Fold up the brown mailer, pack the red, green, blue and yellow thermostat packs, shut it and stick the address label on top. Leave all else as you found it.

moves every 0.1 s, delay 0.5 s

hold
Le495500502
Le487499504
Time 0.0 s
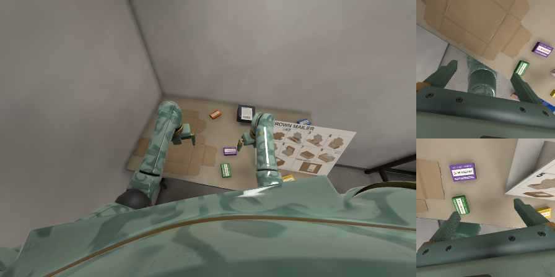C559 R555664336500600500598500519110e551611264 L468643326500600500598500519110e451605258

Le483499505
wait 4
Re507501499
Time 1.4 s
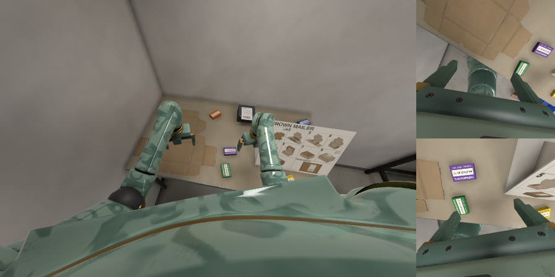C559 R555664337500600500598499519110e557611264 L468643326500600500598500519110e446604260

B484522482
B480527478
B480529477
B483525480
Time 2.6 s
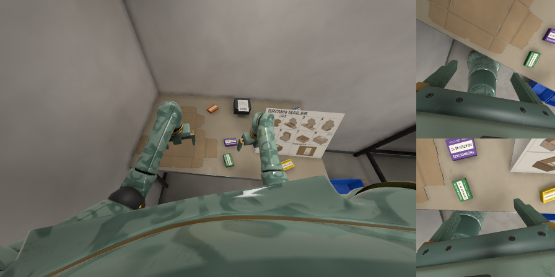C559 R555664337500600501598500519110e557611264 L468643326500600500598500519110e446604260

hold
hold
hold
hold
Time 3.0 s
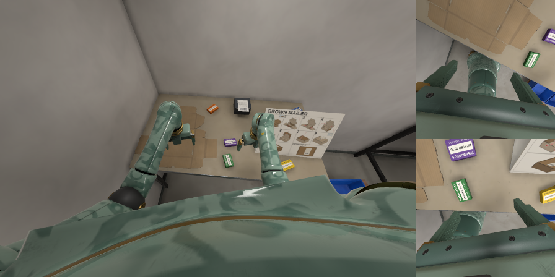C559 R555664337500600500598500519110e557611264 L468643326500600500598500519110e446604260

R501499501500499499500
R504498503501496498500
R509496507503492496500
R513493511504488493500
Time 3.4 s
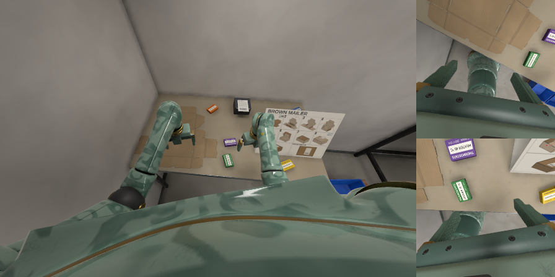C559 R555664336500600500598500519110e557611264 L468643326500600500598500519110e446604260

R517490515505484490500e504499504
R521486519506480487500e504499505
R524482522506476484500e508499506
R527478526505472480500e511498507
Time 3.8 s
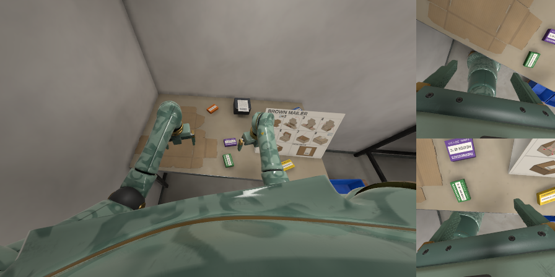C559 R556664337502600501597497523110e557611264 L468643326500600500598500519110e446604260

R529472529505469477500e512498508
R530465532504466473500e514497508
R529459534502464469500e515496509
R528453535500463464500e516495510
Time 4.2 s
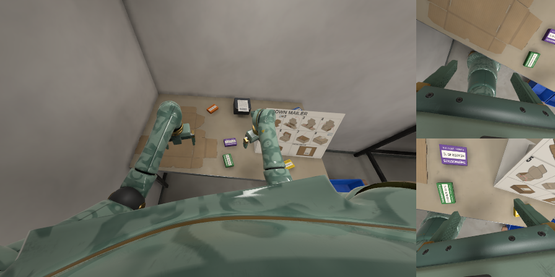C559 R565658346519597514583476550110e561611267 L468643326500600500598500519110e446604260

R525446536497463460500e518495510
R521439536495464455500e519494511
R515433534493465450500e519493510
R508427531491467446500e520492510
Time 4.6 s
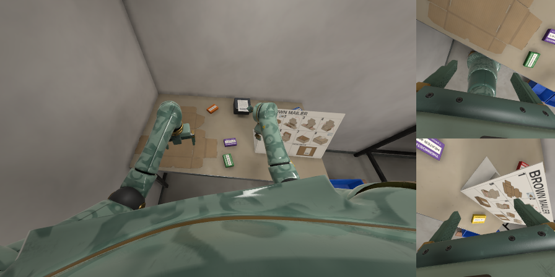C559 R575646358540586532543452576110e565610269 L468643326500600500598500519110e446604260

R501424527489471441500e521491510
R493423523488476437500e522490510
R485425519487481433500e520490510
R474428517488486429500e515491509
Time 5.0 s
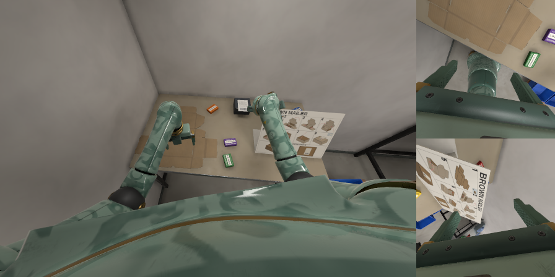C559 R586618375562550560457457580110e574607275 L468643326500600500598500519110e446604260

R457425519494488427500e511490512
R437422522506483439500e511485519
R422424521516472460500e514479525
R415435514517463475500e515475527
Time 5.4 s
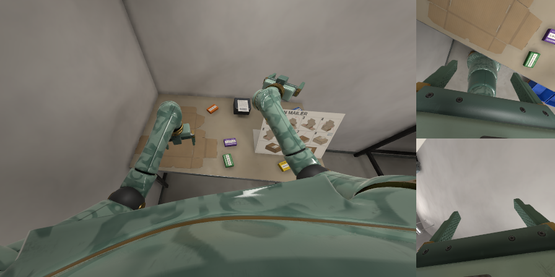C559 R584590384562509578422520560110e581604279 L468643326500600500598500519110e446604260

R416450505512461479500e516473526
R421465498507463479500e517471524
R428480492502465478500e517470522
R437494490498468476500e516470518
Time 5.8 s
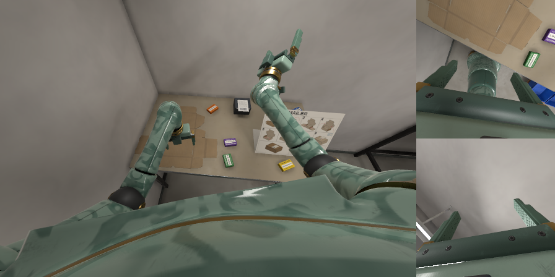C559 R558554393521456587462579549110e587597288 L468643326500600500598500519110e446604260

R448506489494473476500
R461515489491478476500
R472522490489482476500e515472511
R483526492487486476500e514473510
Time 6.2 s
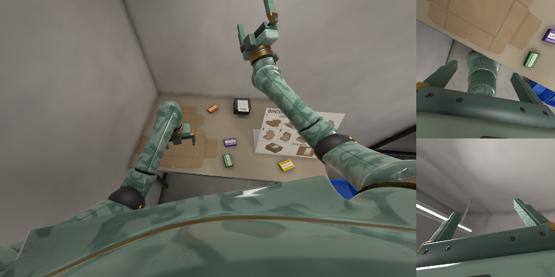C559 R525538393461448576464585539110e592585298 L468643326500600500598500519110e446604260

R493528494486490477500e512476507
R502528496486493478500
R508526497488496480500
R513524499489499482500
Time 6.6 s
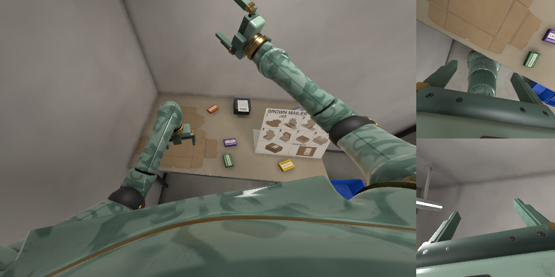C559 R507545388424476561487597522110e598574304 L468643326500600500598500519110e446604260

R516521500490501484500
R517517500491502486500
R516514500493502488500
R514511500494502490500
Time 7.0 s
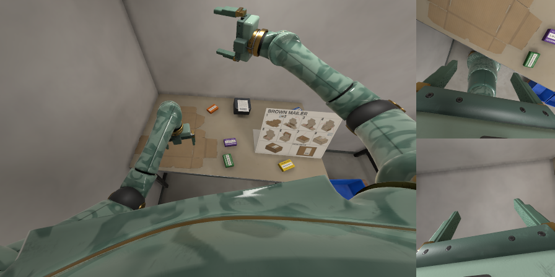C559 R507557387417513554518598504110e603564307 L468643326500600500598500519110e446604260

R512508501496502493500
R508505501497501495500
R504502500
hold
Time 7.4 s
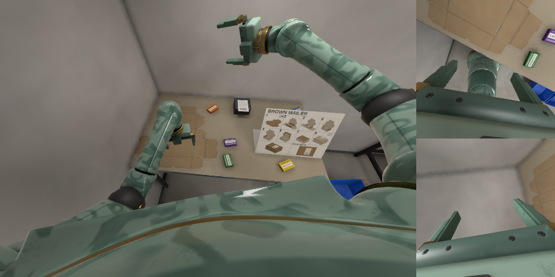C559 R514565387423537552538592491110e606558307 L468643326500600500598500519110e446604260

hold
hold
hold
hold
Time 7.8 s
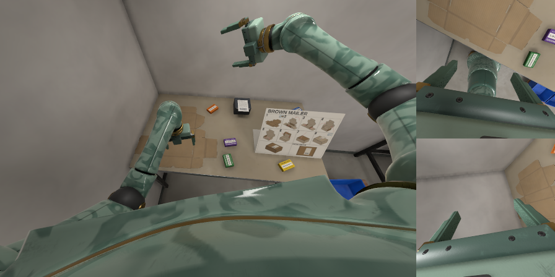C559 R518567388427545552545588487110e607556307 L468643326500600500598500519110e446604260

R499499499
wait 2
R500500499
R500502499 L500499500
R500506499e500509500 Le505506500
R500510500e500514500 Le508512501
R500513500e500514501 L500500499e509514501
R500509500e500510500 Le508510501
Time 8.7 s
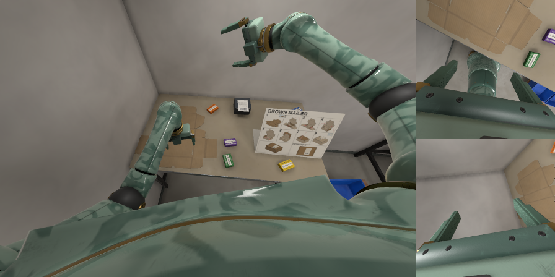C559 R518567387427545552545588487110e607555307 L468643326500600500598500519110e446604260

R500505499e500506500
hold
hold
hold
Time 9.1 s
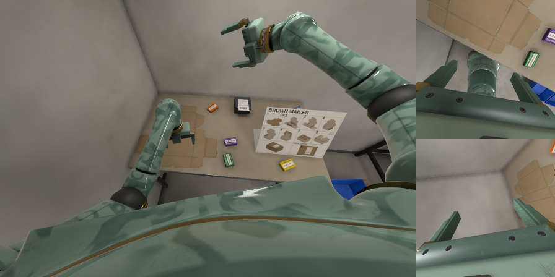C559 R518567387427545552545588487110e607555307 L468639326500600500598500519110e448603260

hold
L500500500e491500503
Le476498508
Le465495512
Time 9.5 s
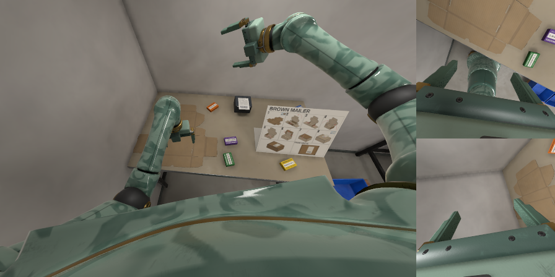C559 R518567387427545552545588487110e607556307 L468637326500600500598500519110e450604260

L499500500e462490515
Le462486517
L500499500e463483518
L499499500e469483516
Le482489509
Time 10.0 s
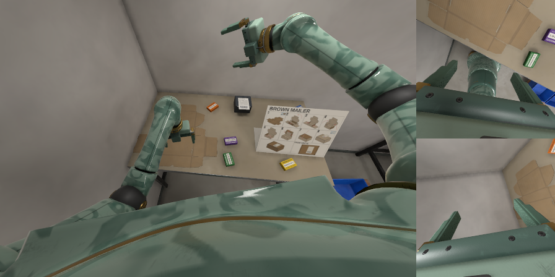C559 R518567387427545552545588487110e607556307 L468637326500600500598500519110e445604261

hold
R500499499
hold
hold
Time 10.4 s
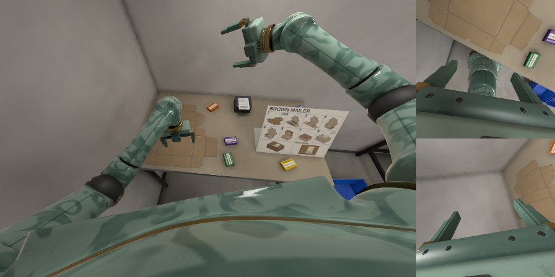C559 R518567387427545552545588487110e607556307 L468637326500600500598500519110e426596269

R500500500 L500501500
R500504500e500505500 L500504500e495501503
R500509500e499512500 L500509499e492504505
R500515500e499518500 L500514500e491509505
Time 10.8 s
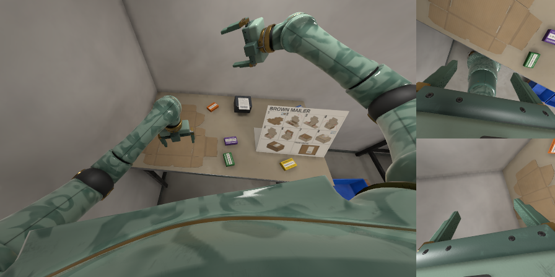C559 R518567387427545552545588487110e607556307 L468637326500600500598500519110e425595270

R499519500e499522500 L500518500e492513505
R499523499e500525500 L499523500e493516505
R500526499e500526500 L500526500e494518504
R501525500e500526500 L500525500e495518504
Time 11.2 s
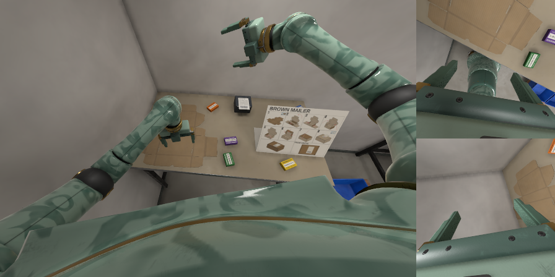C559 R518567387427545552545588487110e607556307 L468637326500600500598500519110e424595270

R500522500e500524501 L500522500e495518504
R499520499e500522501 L500520500e495518504
R500521499e501522501 L500521499e495518504
R500522500e501523501 L500521499e495518504
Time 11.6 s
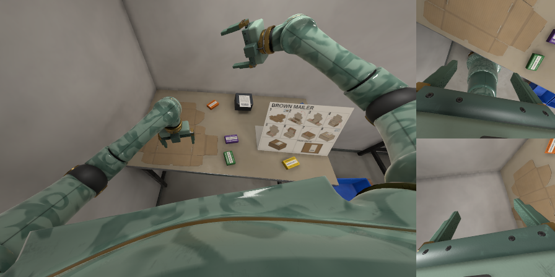C559 R518568386427545552545588487110e607559306 L468638325500600500598500519110e421593272

R500520500e500523502 L500520500e495518504
R500520500e501522502 L500521500e496518504
R500520500e501522502 L500520500e496518504
R500521499e501522502 L500520500e496518504
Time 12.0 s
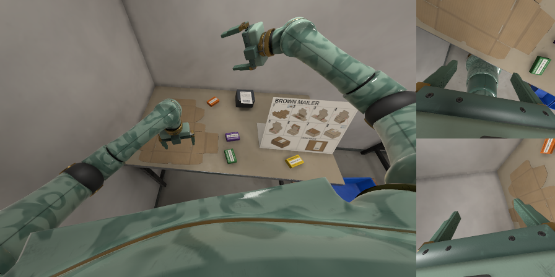C559 R518569385427545552545588487110e607560305 L469639324500600500598500519110e419592272

R500520499e501522502 L500520500e495518505
R500520500e501522502 L500521499e495519505
R500520500e501522502 L500521499e495519505
R500520500e501522502 L500520500e495518505
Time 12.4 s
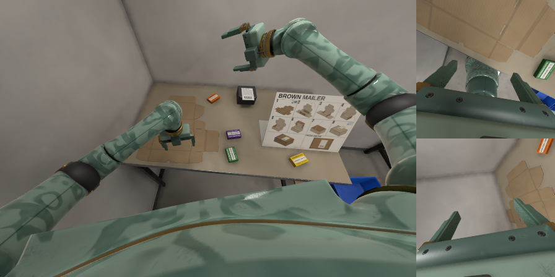C559 R518569384427545552545588486110e608561304 L469639322500600500598500519110e417591273

R500520499e501522502 L500519500e495518506
R500521499e501523502 L500520500e495518506
R500520500e501522502 L500521500e495518506
R500520500e501522502 L500520500e495517506
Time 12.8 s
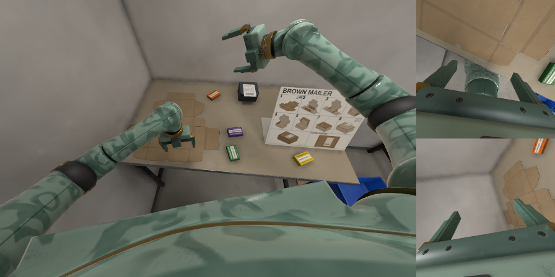C559 R519569382427545552545588487110e609561303 L470639320500600500598500519110e416590273

R500519499e502521502 L500520499e494516507
R500519499e502521503 L500519499e493515508
R500515499e502520504 L499516500e493513510
R500510499e501517503 L500510501501500500500e493509510
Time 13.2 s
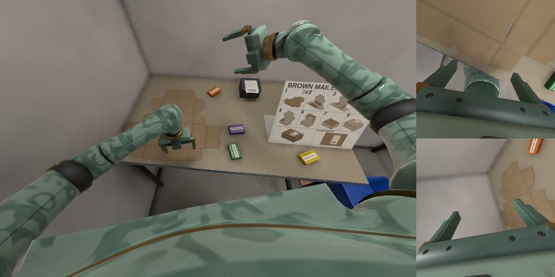C559 R519569379427545552545588486110e610562301 L470639318500600500598500519110e414588273

R500505499e501510502 L500505500e495502508
R500500499 Le497497504
hold
hold
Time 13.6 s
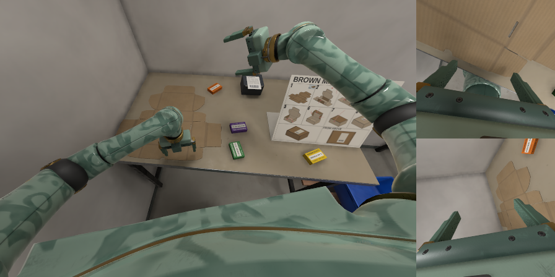C559 R520569376427545552545588487110e611562300 L471638315500600500598500519110e412586273

hold
hold
Le503505498
R500500499 Le507515491
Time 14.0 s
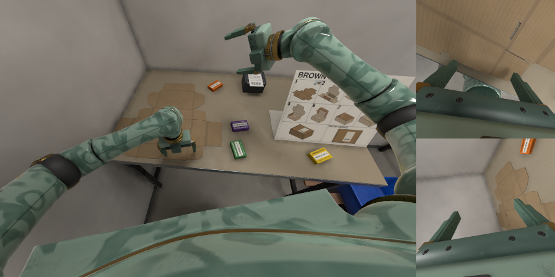C559 R520566375427545552545588487110e612560299 L471636313500600500598500519110e410582274

Le512523485
L500500499e516525483
Le518524483
Le518520485
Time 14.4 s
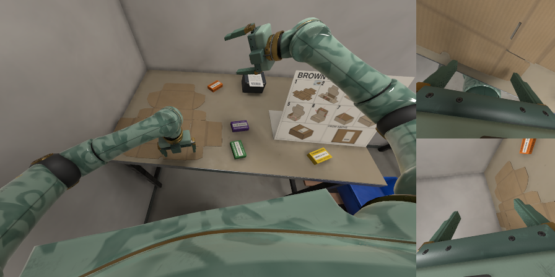C559 R520567375427545552545588487110e612560299 L471637313500600500598500519110e411582274

hold
hold
hold
R502514488498497493496 L498499497500507500500
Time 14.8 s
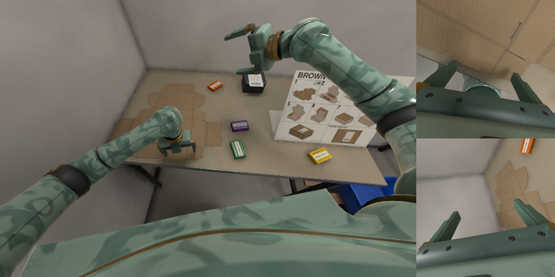C559 R520566375427545552545588487110e612560299 L471637313501600500598499519110e417592267

R504527476496493487493 L496499495500515501500
R505531471495491484500 L495499495500518501500e497501496
R505532471495491484496 L496499496501519501500
R505532472495490484500 L496499495501519501500
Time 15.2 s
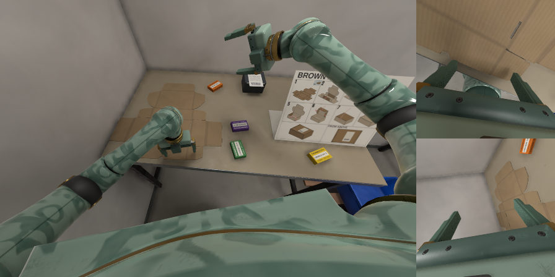C559 R520567375427545552545588487110e612560299 L471637314500600500598500519110e419595265

R505532472494490483497 L495499495500518501500
R505531472494491483500 L495499495500518501500
R506531472495491484496 L495499495500519500500
R507532472495491484500 L496499495500519500500
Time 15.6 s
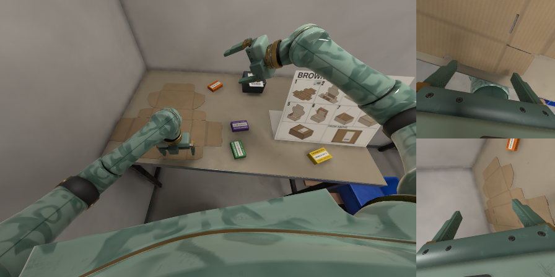C559 R522576367431558544559580487103e614559298 L469636312500600500600500502110e418595264

R507531472495491484497 L496498496501518501500e496502496
R506531472494491484500 L496498496501518501500e497502495
R507530472494491484496 L495499495500518501497e495501496
R507530472495490484500 L495499495500518501500e494500496
